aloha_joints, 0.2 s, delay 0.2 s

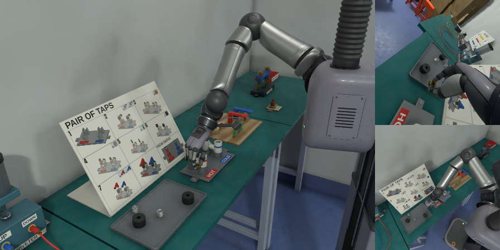R joints 123 27 39 121 -120 -13 52, 421 26 91, 2 2 -100, 48 88 2, 5, tips 12 27 105, 13 53 106, 5 37 56, -8 35 50. Torso joints 766. Base. Camera 228 861 639, 23 -87 -43, -97 -25 -3
[2.142, 0.475, 0.672, 2.103, -2.086, -0.232, 0.904, 0.06, 0.012, 0.027, 0.105, 0.013, 0.053, 0.106, 0.005, 0.037, 0.056, -0.008, 0.035, 0.050, 0.766, 0.000, 0.000, 0.000]

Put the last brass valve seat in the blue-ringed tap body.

[2.485, 0.550, 0.208, 2.240, -2.096, 0.093, 0.799, 0.00, 0.014, 0.035, 0.103, 0.014, 0.046, 0.104, 0.005, 0.037, 0.056, -0.008, 0.035, 0.050, 0.766, 0.000, 0.000, 0.000]
